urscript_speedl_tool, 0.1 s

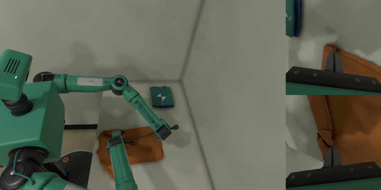R -127 955 497, -9 83 55, 11 55 -83, 2. L 144 979 582, 1 83 55, 12 55 -83, 2. Base. Camera 1018, 3 73 68, 100 -4 0

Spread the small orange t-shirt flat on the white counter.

speedl(in_tool([0.006, 0.063, 0.037, 0.26, -0.02, 0.01]), a=5) # right
rq_move(254) # right
speedl(in_tool([-0.003, 0.014, 0.011, 0.07, 0.03, -0.01]), a=5) # left
rq_move(255) # left
set_base([0.000, 0.000, 0.00])
